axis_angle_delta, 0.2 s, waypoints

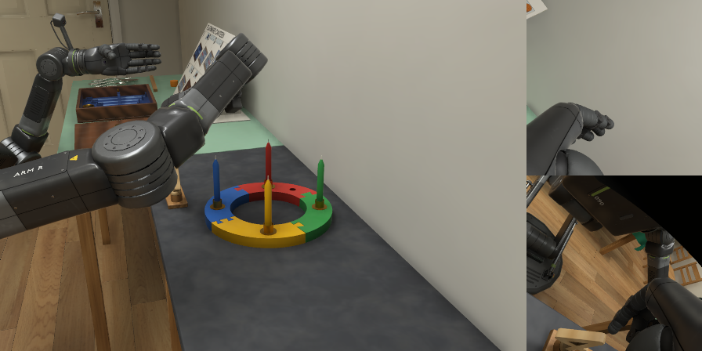R 560 -93 926, 5 34 -94, -92 38 9, 12, tips 15 28 124, 15 66 125, 6 43 74, -10 40 66, -21 39 59. L 569 203 1072, 29 -95 9, -96 -29 -1, 96, tips 15 12 123, 21 -106 124, 4 -106 125, -13 -107 122, -28 -104 102. Camera 244 -996 1255, 45 81 -38, 87 -49 0

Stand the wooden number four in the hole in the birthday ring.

right position: -0.3 0.7 -0.2; rotation: -0.11 -0.19 0.98 7.6; gripper: 1.2; thumb: 0.0 0.0 0.0; index: 0.0 0.0 0.0; middle: 0.0 0.0 0.0; ring: 0.0 0.0 0.0; little: 0.1 0.0 -0.1
left position: 0.0 -0.1 0.0; rotation: 0.41 -0.85 -0.33 0.1
